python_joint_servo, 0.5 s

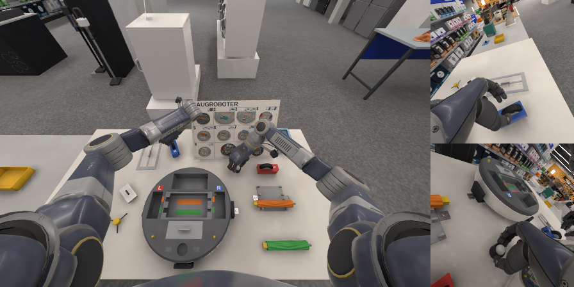R joints 36 55 -80 67 91 -85 -93, 453 -111 33, 0 0 -100, -49 87 0, 27, tips 15 26 124, 24 68 125, 6 68 125, -10 40 65, -21 39 59. L joints 16 69 -83 57 39 -111 155, 578 228 99, 24 11 -96, 38 -92 -1, 32, tips 15 -23 125, 24 -70 125, 7 -70 125, -10 -40 66, -22 -39 60. Torso joints 611. Base. Head 0 52. Camera 110 0 665, 61 0 -79, 0 -100 0
right.servo_j([0.622, 0.955, -1.390, 1.175, 1.586, -1.490, -1.621])
right.gripper.move(0.027)
right.move_thumb(0.015, 0.026, 0.124)
right.move_index(0.024, 0.068, 0.125)
right.move_middle(0.006, 0.068, 0.125)
right.move_ring(-0.010, 0.040, 0.065)
right.move_little(-0.021, 0.039, 0.059)
left.servo_j([0.282, 1.197, -1.452, 1.001, 0.677, -1.945, 2.698])
left.gripper.move(0.032)
left.move_thumb(0.015, -0.023, 0.125)
left.move_index(0.024, -0.070, 0.125)
left.move_middle(0.007, -0.070, 0.125)
left.move_ring(-0.010, -0.040, 0.066)
left.move_little(-0.022, -0.039, 0.060)
torso.move(0.611)
base.move(0.000, 0.000, 0.000)
head.move(0.002, 0.907)

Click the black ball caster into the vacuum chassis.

right.servo_j([0.636, 1.012, -1.384, 1.258, 1.631, -1.531, -1.552])
right.gripper.move(0.011)
right.move_thumb(0.016, 0.043, 0.119)
right.move_index(0.023, 0.060, 0.123)
right.move_middle(0.006, 0.060, 0.122)
right.move_ring(-0.010, 0.040, 0.060)
right.move_little(-0.021, 0.039, 0.055)
left.servo_j([0.283, 1.197, -1.452, 1.002, 0.677, -1.945, 2.698])
left.move_little(-0.021, -0.039, 0.059)
